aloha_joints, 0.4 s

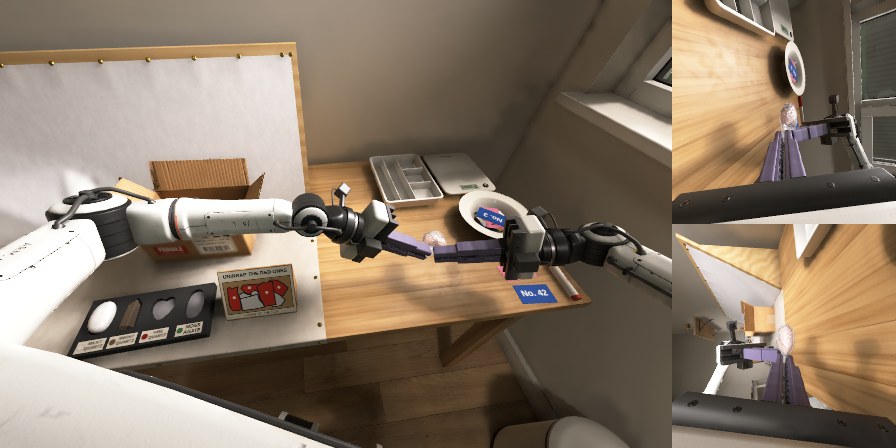R joints 61 46 -80 69 -29 68 -5, 495 -111 99, -10 94 -32, -9 -33 -94, 5. L joints 62 35 -85 100 -97 22 71, 493 -76 100, 26 -84 -47, 14 -45 88, 4. Torso joints 303. Base. Head 15 48. Camera 146 20 530, 65 17 -74, 26 -97 0
[1.088, 0.618, -1.485, 1.751, -1.696, 0.383, 1.237, 0.03, 1.068, 0.804, -1.403, 1.207, -0.499, 1.191, -0.079, 0.04, 0.303, 0.000, 0.000, 0.000, 0.261, 0.837]

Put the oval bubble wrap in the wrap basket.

[1.027, 0.647, -1.462, 1.784, -1.768, 0.282, 1.277, 0.00, 0.989, 0.857, -1.350, 1.275, -0.423, 1.113, -0.122, 0.00, 0.303, 0.000, 0.000, 0.000, 0.261, 0.837]
